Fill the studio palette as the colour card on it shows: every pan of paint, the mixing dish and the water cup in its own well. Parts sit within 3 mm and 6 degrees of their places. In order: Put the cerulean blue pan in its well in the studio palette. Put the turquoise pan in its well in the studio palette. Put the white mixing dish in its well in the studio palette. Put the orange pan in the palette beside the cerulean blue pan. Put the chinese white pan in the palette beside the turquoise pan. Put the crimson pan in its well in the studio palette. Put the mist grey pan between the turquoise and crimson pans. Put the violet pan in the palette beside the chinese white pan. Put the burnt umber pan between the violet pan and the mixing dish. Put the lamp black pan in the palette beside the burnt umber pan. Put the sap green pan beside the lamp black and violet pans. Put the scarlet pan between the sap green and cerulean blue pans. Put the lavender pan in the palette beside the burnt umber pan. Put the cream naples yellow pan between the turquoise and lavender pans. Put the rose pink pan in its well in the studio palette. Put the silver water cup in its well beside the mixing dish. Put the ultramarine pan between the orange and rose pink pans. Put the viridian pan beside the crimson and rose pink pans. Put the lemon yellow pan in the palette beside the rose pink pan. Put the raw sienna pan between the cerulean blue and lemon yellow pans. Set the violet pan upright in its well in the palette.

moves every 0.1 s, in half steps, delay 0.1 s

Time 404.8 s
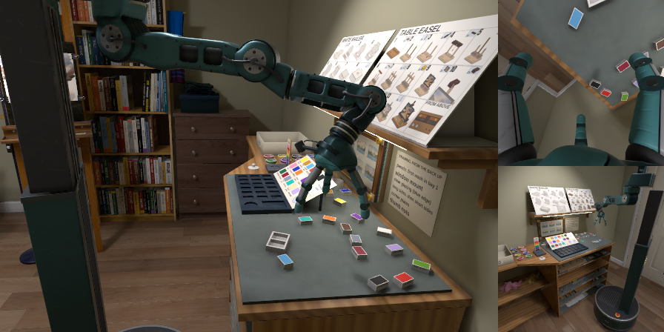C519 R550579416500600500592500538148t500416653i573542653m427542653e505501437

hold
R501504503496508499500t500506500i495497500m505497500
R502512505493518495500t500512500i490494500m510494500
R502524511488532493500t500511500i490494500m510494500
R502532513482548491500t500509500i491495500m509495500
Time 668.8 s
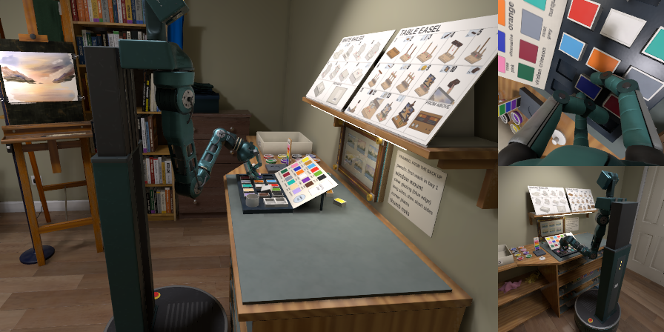C519 R514622576550587500413550502037t500530607i523513654m479512654e445618527

R525446510498494500500i499500499m498501499
R543440513498492500500
R531462508498494500500
R512488503
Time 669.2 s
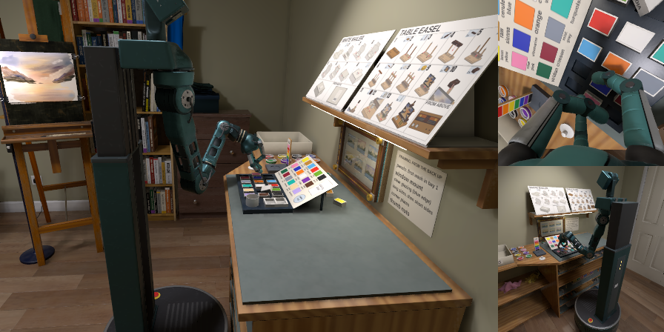C519 R519612577550587501413550499041t500530607i524514653m476514653e451616535

R500500500500500500500
hold
R500500500
hold
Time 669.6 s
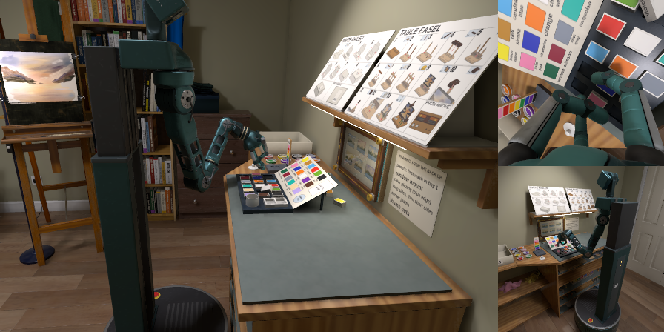C519 R521611578550587501413550498040t500530607i524514653m476514653e452615536

R502498500
hold
hold
hold
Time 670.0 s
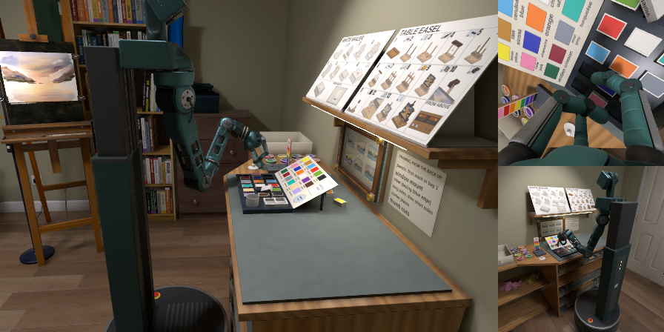C519 R521610578550587501413550498040t500530607i524514653m476514653e452615536

Ri502501500m499501500
hold
hold
hold
hold
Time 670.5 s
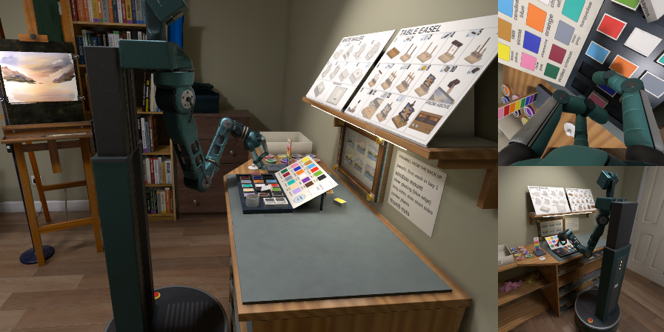C519 R521610578550587501413550498042t500530607i525515653m475515653e452615536

hold
hold
hold
hold
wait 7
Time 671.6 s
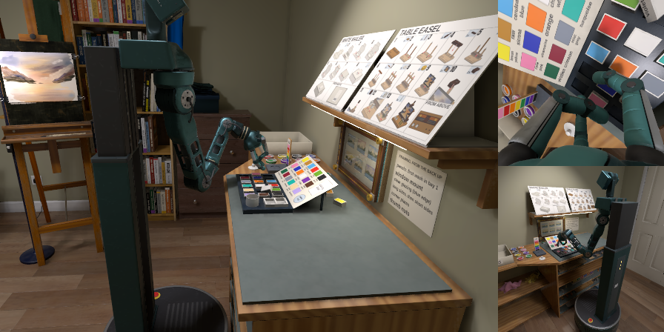C519 R521610578550587501413550498042t500530607i525515653m475515653e452615536

hold
hold
R522490508500498496500
R547478515503496490500
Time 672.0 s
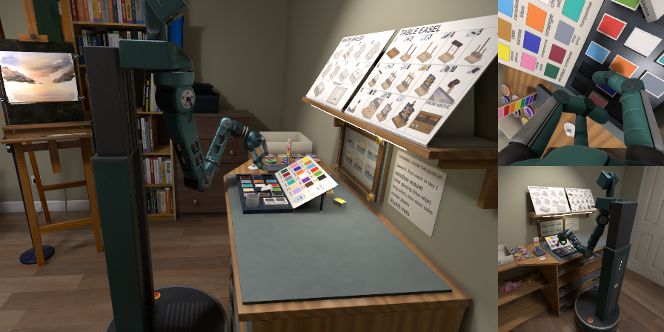C519 R521610578550587501413550497042t500530607i525515653m475515653e452615536

R577468524503492484500
R596462529504490478500
R606460532506490476500
R610460534506488478500
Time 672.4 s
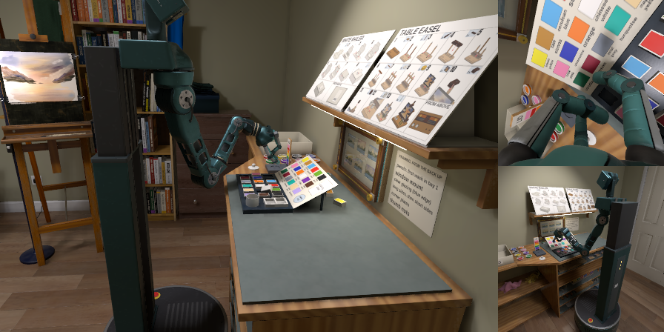C519 R539603583560580506421560494043t500530607i525515653m475515653e459612540

R614462536503488480500
R616468536503488482500
R616480536503486488500
R616494536502486496500
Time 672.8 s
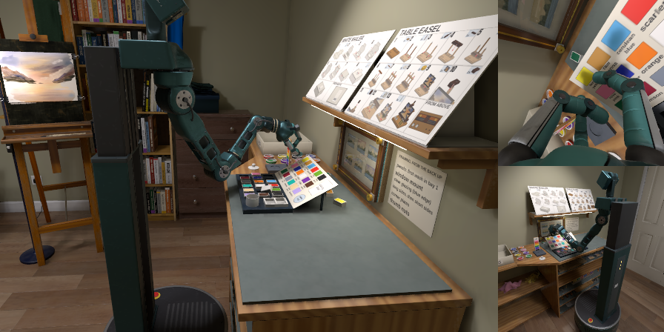C519 R564595591569571513430570489042t500530607i525515653m475515653e471606545

R608516534500488506500
R596538529497490516500
R578554524494488524500
R565562519492486526500
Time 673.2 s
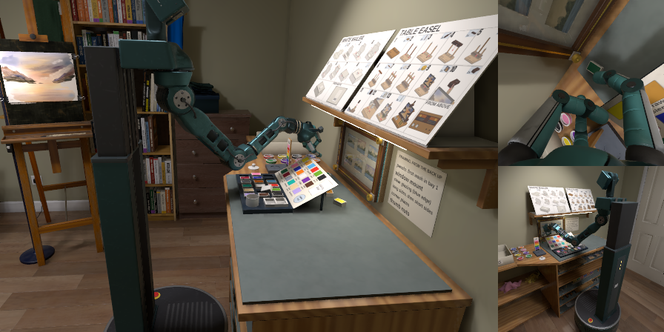C519 R586600598562577517426564482042t500530607i525515653m475515653e486595549

R549564514490486523500
R533560510490486521500
R520546505493490518500
R512528503495492512500
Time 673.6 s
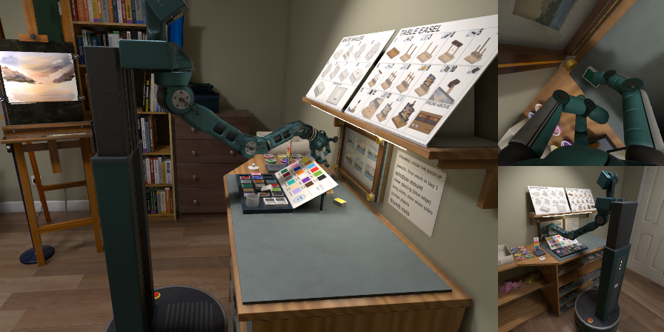C519 R595614601546587517418549470043t500530607i525515653m475515653e498583552

R504514502
hold
hold
hold
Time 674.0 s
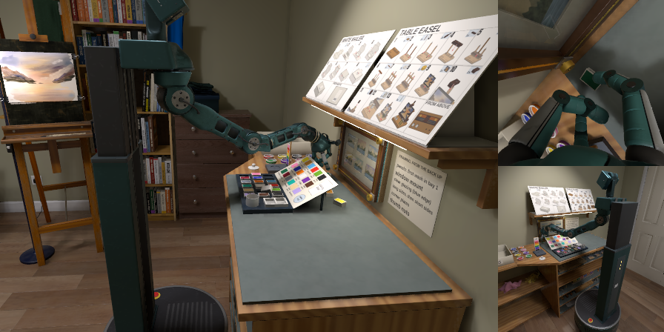C519 R596616601542589517417545467042t500530607i525515653m475515653e501579552

R502512500
R506524502
R508530503
R508530503
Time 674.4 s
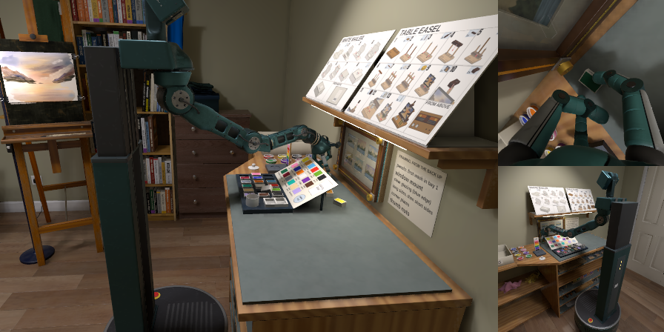C519 R597620602542589517417545467043t500530607i525515653m475515653e501578552

R508526503
R506522502
R502518500
R502512500
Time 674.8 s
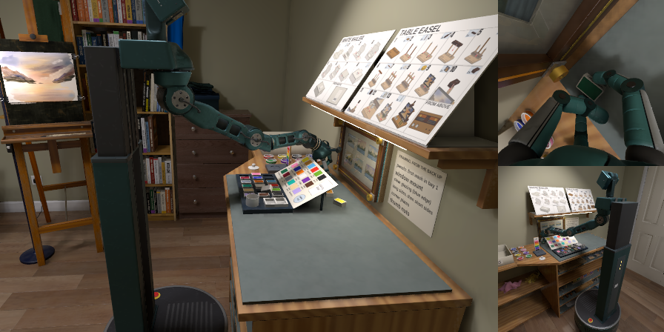C519 R598625602542589517417545467042t500530607i525515653m475515653e503575553

R502506500
hold
hold
hold
Ri494497500m507496500
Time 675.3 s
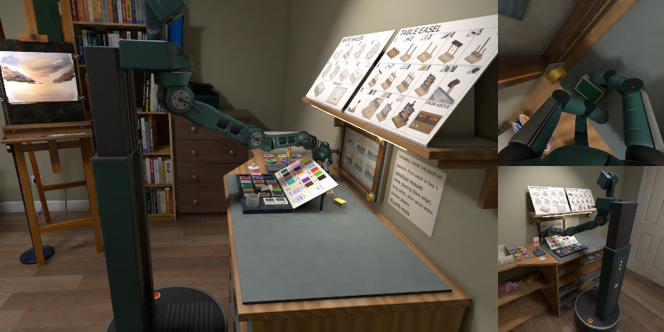C519 R599626602542589517417545467043t500530607i525515653m475515653e503574553

hold
Ri494497500
Rm503498499
Ri494497499m504498498
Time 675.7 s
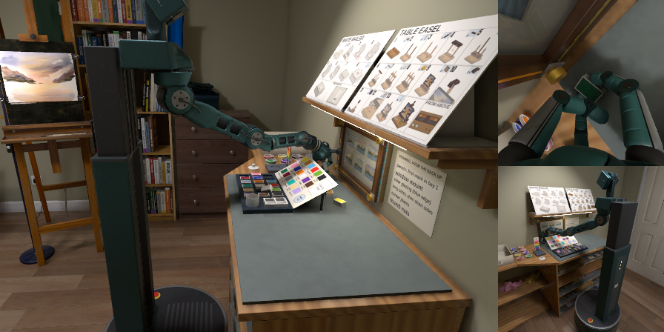C519 R599627602542589517417545467036t500530607i521512653m479512653e503574553

Ri492496498m506497497
Ri491495497m507496496
Ri490494496m508495496
Rm509495496
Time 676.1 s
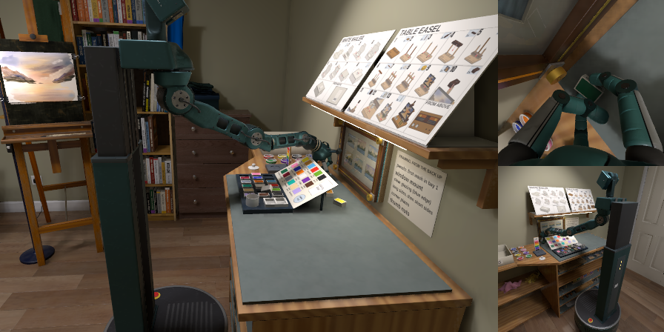C519 R599627602542589517417545467034t500530607i520512653m480512653e503574553

hold
hold
R498492500
R496482500
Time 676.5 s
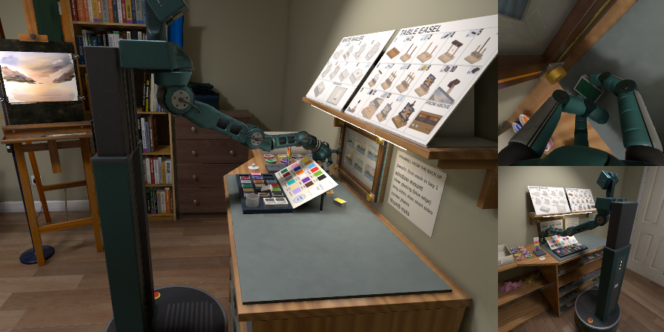C519 R599626602542589517417545467034t500530607i520511653m480512652e503574553

R494476498
R494472498500502498500
R492468497502504494500
R488462499507508486500
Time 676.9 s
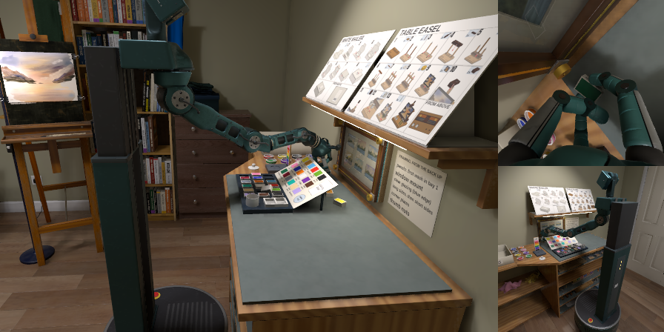C519 R597621602543589517417546468034t500530607i520511653m480512652e502577552

R482452499510508479500
R474442500510508473500
R462430497511506465500
R450424494509502461500
